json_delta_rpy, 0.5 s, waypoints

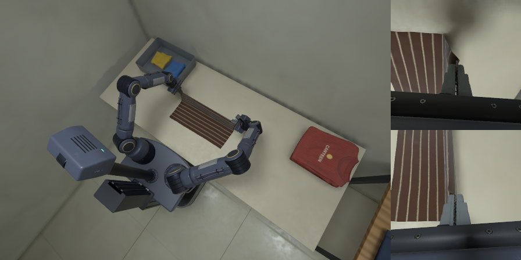R 573 -245 157, 13 66 -74, 99 -1 17, 2. L 576 209 152, 17 -14 -98, 98 -1 17, 2. Base. Camera 151 -401 1341, 19 27 -94, 56 -82 -13

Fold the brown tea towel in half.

{"right": {"position": {"x": 0.6, "y": -0.2, "z": -0.1}, "rotation": {"roll": -0.2, "pitch": 0.1, "yaw": -0.1}, "grip": 0.01}, "left": {"position": {"x": 0.6, "y": -0.2, "z": 0.3}, "rotation": {"roll": 0.0, "pitch": -0.1, "yaw": 0.0}, "grip": 0.00}, "base": {"forward": -0.1, "left": -0.3, "turn_left": 0.0}}
